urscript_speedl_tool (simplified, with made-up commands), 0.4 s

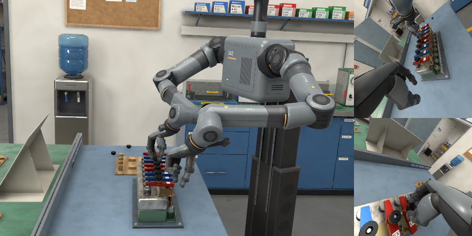R -54 538 1593, 0 100 0, -69 -1 73, 17, tips 17 30 123, 25 64 124, 6 64 124, -13 42 57. L 30 502 1263, -13 98 -11, 66 0 -75, 13, tips 16 -26 123, 25 -67 125, 6 -43 74, -13 -40 67. Base. Camera 719, 1 23 97, 100 -5 0

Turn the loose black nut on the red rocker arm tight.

right: speedl(in_tool([0.001, -0.001, -0.001, 0.00, 0.00, -0.14]), a=5)
right: rq_move(198)
right: set_thumb([-0.006, -0.029, 0.006])
right: set_index([0.000, 0.017, 0.003])
right: set_middle([0.000, 0.010, 0.002])
right: set_ring([0.000, 0.000, 0.000])
left: speedl(in_tool([0.000, 0.000, 0.000, 0.00, 0.00, 0.00]), a=5)
left: rq_move(221)
left: set_thumb([0.000, 0.000, 0.000])
left: set_index([0.000, 0.000, 0.000])
left: set_middle([0.000, 0.000, 0.000])
left: set_ring([0.000, 0.000, 0.000])
set_base([0.000, 0.000, 0.000])
